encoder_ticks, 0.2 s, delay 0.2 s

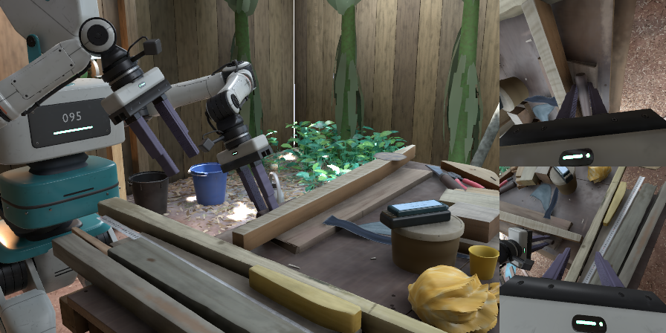R joints 97 17 -61 80 -98 93 48, 565 0 213, 35 36 -86, 29 -92 -27, 61. L joints 110 45 -108 104 -102 77 -26, 559 245 40, 40 14 -91, -91 -4 -41, 26. Torso joints 209. Camera 1293 -556 449, -68 69 -27, 72 70 -3
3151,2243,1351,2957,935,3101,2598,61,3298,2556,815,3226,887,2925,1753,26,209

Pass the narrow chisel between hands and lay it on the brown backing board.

3151,2243,1351,2955,935,3101,2598,61,3297,2551,813,3224,884,2929,1755,41,209
